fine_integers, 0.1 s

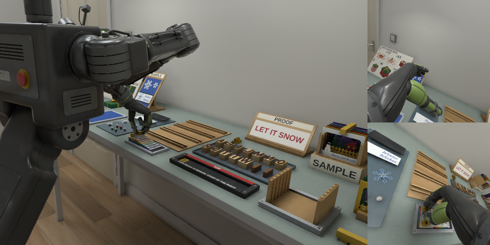R 372 -40 864, 0 -1 -100, 82 -57 0, 11, tips 15 33 125, 24 59 126, 7 59 126, -10 40 67, -22 39 60. L 495 152 1175, 51 -69 -51, -86 -43 -26, 96, tips 15 12 123, 21 -106 124, 4 -106 125, -13 -107 122, -28 -104 102. Base. Camera -461 -714 1229, 83 48 -30, 51 -86 4
37170,-4024,86386,27821,14471,-84,1094,1514,3310,12462,2377,5933,12568,663,5875,12610,-1003,3987,6656,-2167,3878,5968,49476,15200,117470,20200,-14610,13471,9600,1504,1197,12309,2111,-10565,12424,399,-10619,12530,-1255,-10691,12154,-2814,-10436,10223,0,0,0

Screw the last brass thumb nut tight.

37181,-4003,86376,27832,14462,-83,707,1562,3696,12311,2328,5773,12470,614,5616,12463,-1028,4074,6633,-2145,3871,5970,49478,15191,117474,20208,-14619,13458,9600,1502,1195,12310,2112,-10562,12425,399,-10616,12531,-1257,-10692,12153,-2816,-10435,10223,4,1,0
